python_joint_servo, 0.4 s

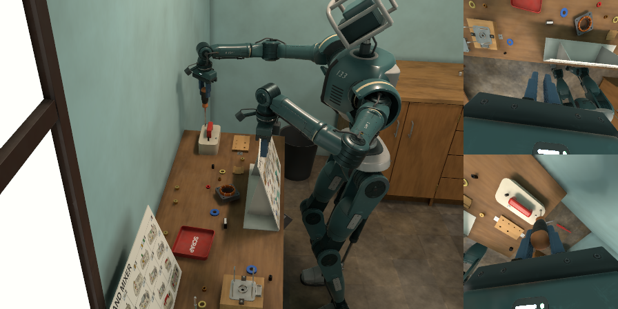R joints 75 41 -65 54 -109 96 148, 587 -388 234, -1 -2 -100, 67 -75 1, 28. L joints 94 61 -76 106 -83 106 28, 428 298 371, 0 0 -100, -32 -95 0, 13. Torso joints 474. Base. Camera 684 1620 1275, -9 -82 -56, -99 10 2
right.servo_j([1.305, 0.711, -1.136, 0.941, -1.904, 1.667, 2.584])
right.gripper.move(0.028)
left.servo_j([1.632, 1.070, -1.324, 1.856, -1.455, 1.851, 0.483])
left.gripper.move(0.013)
torso.move(0.474)
base.move(0.000, 0.000, 0.000)

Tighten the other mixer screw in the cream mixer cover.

right.servo_j([1.323, 0.715, -1.157, 0.941, -1.885, 1.669, 2.258])
right.gripper.move(0.000)
